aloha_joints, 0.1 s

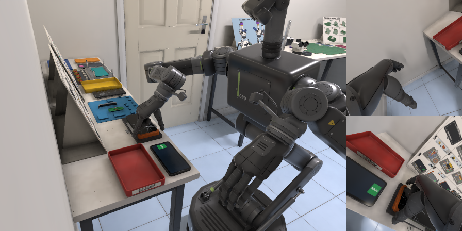R joints 77 45 -66 129 -136 98 -106, 469 -147 831, 0 0 -100, 100 -5 0, 72, tips 15 -12 123, 15 106 124, 6 43 74, -10 40 66, -21 39 60. L joints 69 68 -32 128 68 -96 47, 453 302 939, 0 0 -100, -100 0 0, 96, tips 15 12 123, 21 -106 124, 4 -106 125, -13 -107 122, -28 -104 102. Torso joints 170. Base. Camera 815 553 1341, -47 -73 -49, -85 52 6
[1.200, 1.184, -0.556, 2.226, 1.192, -1.669, 0.812, 1.00, 0.015, 0.012, 0.123, 0.021, -0.106, 0.124, 0.004, -0.106, 0.125, -0.013, -0.107, 0.122, -0.028, -0.104, 0.102, 1.338, 0.784, -1.151, 2.252, -2.375, 1.704, -1.843, 0.75, 0.015, -0.012, 0.123, 0.015, 0.106, 0.124, 0.006, 0.043, 0.074, -0.010, 0.040, 0.066, -0.021, 0.039, 0.060, 0.170, 0.000, 0.000, 0.000]

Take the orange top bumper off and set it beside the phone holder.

[1.200, 1.184, -0.556, 2.226, 1.192, -1.669, 0.813, 1.00, 0.015, 0.012, 0.123, 0.021, -0.106, 0.124, 0.004, -0.106, 0.125, -0.013, -0.107, 0.122, -0.028, -0.104, 0.102, 1.332, 0.782, -1.156, 2.251, -2.385, 1.699, -1.840, 0.74, 0.015, -0.012, 0.122, 0.015, 0.106, 0.124, 0.006, 0.043, 0.074, -0.010, 0.040, 0.066, -0.021, 0.039, 0.059, 0.170, 0.000, 0.000, 0.000]
